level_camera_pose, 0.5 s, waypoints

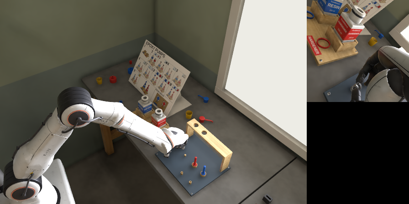R 76 1102 829, 2 100 5, 39 -5 92, 5, tips 25 46 155, 26 83 157, 9 62 105, -14 57 94, -31 55 85. Base. Camera 1942, -1 68 73, 100 1 0
R519776457502600505539495592005t500500500i500500500m500500500r500500500l500500500 B500500500

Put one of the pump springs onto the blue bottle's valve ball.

R519773457502600505539495592000t500506498i501494497m500500492r500500494l502501494
